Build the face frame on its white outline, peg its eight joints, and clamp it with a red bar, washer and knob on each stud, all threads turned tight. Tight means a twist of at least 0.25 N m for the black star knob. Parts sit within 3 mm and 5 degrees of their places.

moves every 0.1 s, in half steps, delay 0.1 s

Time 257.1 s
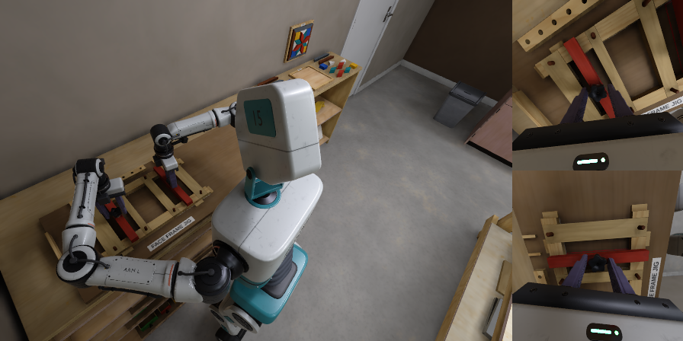C549 R433728421500600500568499427049e501656453 L390728379500600500582500558049e412665308

R500500500500396500500 L500500500500392500500
R500500500500396500500 L500502500500392500500
R500500500500396500500e501504502 L500500500500392500500e500496500
R500502500500396500500 L500498500500392500500
R500500500500396500500 L500498500500392500500
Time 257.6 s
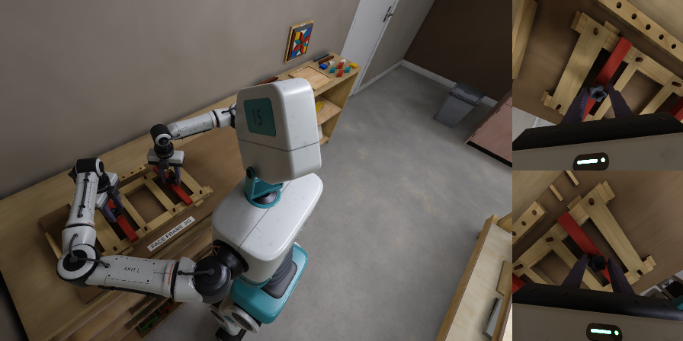C549 R433728421500600500598500518049e501657453 L390728379500600500492500600049e412665308

R500500500500396500500 L500502500500392500500
R500500500500396500500e500502500 L500500500500392500500e500496500
R500500500500400500500 L500500500500396500500
R500500500500416500500 L500498500499412502500
R500500500501438498460 L500500500500434500460
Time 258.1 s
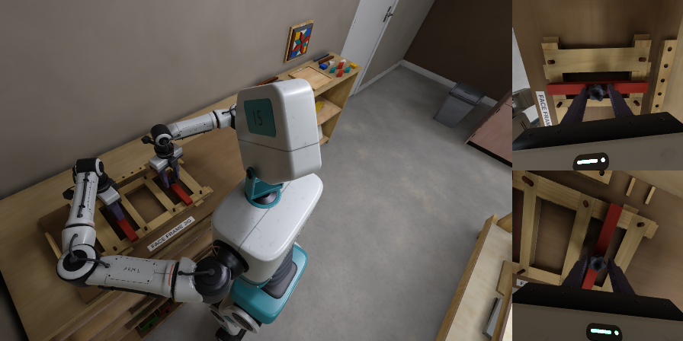C549 R433728421500600500545500590049e501659453 L390728379500600500413500550049e412666308

R500500500501466498460 L500502500500466500460
R500500500500490500460 L500502500500490500460
L500500500
R499500502500502500490 L500500500500500500490
R499500502500500500490 L500500500500500500490
R499500502500500500490 L500500500500500500490
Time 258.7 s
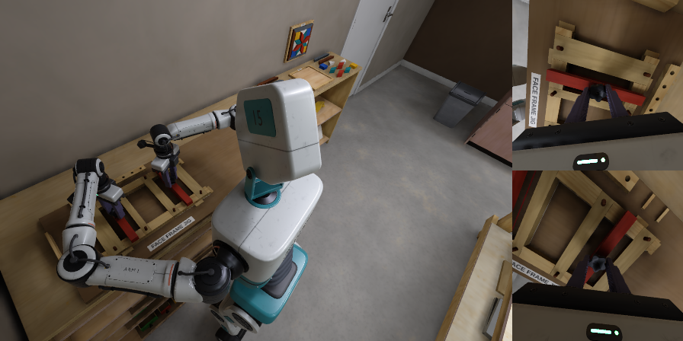C549 R433728421500600500530500595039e501659453 L390728379500600500406500535038e412666308

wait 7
R499500502500526500500 L500500500500526500500
R499500502500554500500 L500500500500554500500
R499500502500578500500e500498500 L500500500500580500500e500494500
R499500502502596501500 L500500500500598500500
R501500502502604501500 L500500500500606500500
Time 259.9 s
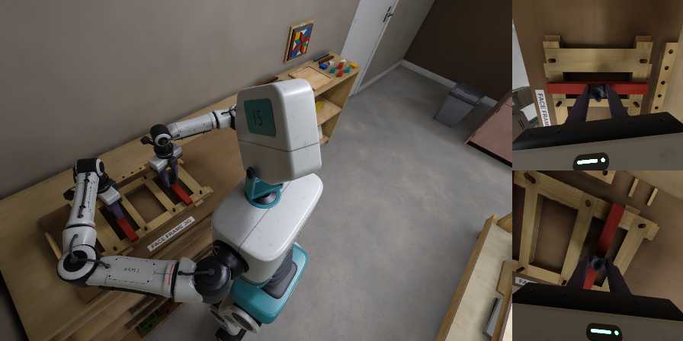C549 R433728421500600500569500572039e501658453 L390728379500600500433500574038e412666308

R501500502502604501500 L500500500500608500500
R501500502500604500500 L500500500500608500500e501498498
R501500502500606500500 L500500500501608498500
R501500502502606501500 L500500500501608498500
R501500502501604498500 L500500500500608500500e501498502
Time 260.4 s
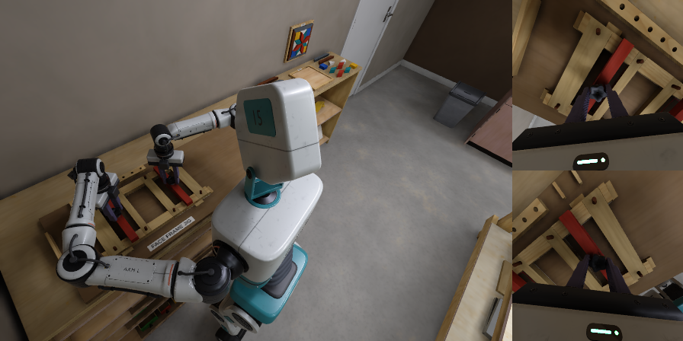C549 R433728421500600500598500481039e501657453 L390728379500600500529500596038e412666308

R501500502501604498500 L500500500500608500500
R501500502500604500500 L500500500501608498500
R501500502500606500500 L500500500501608498500e500498500
R501500502501606498500 L500500500500608500500
R501500502501604498500 L500500500500608500500
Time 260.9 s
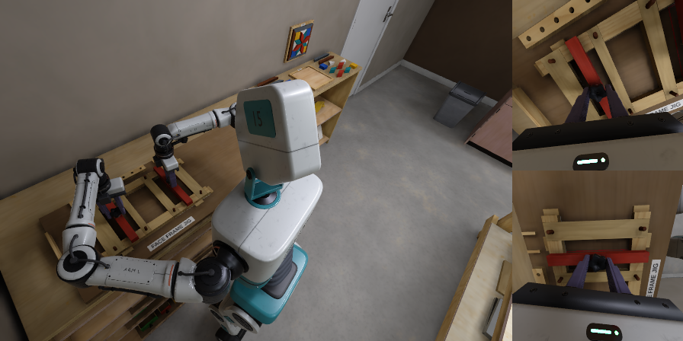C549 R433728421500600500547500412039e501656453 L390728379500600500594500534038e412666308

R501500502501604498500 L500500500498608499500e501496504
R501500502501606498500 L500500500498608499500
R501500502500606500500e497484495 L500500500500608500500
R501500502500604500500 L500500500498608499500
R501500502500604500500 L500500500498608499500
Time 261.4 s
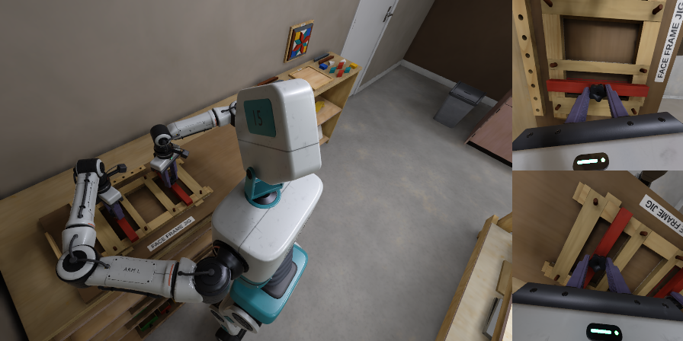C549 R433728421500600500451500413039e501654452 L390728379500600500577500436038e412666307

R501500502500606500500 L500500500498608499500e499498502
R502500501500606500500 L498500499498608499500
R502500501500604500500 L498500499498608499500
R501500502500604500500e501494498 L498500499500608500500e499496502
R501500502500604500500 L500500500500608500500
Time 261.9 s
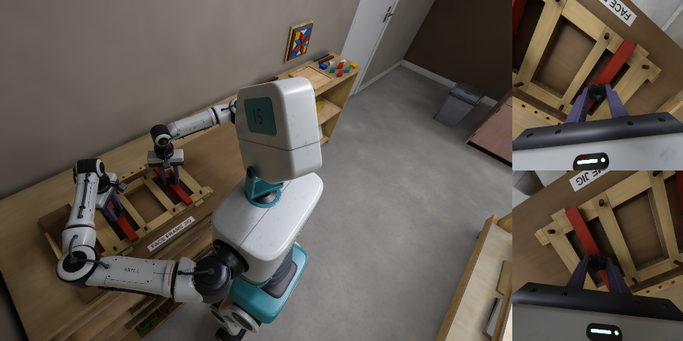C549 R433728421500600500400500493039e501650451 L390728379500600500485500401038e412666307

R501500502500602500500 L500500500498606499500
R501500502500586500500 L500500500498588499500
R499500502500564500510 L500500500500564500511
R499500502500534500500 L500500500500536500500
R499500502500512500500
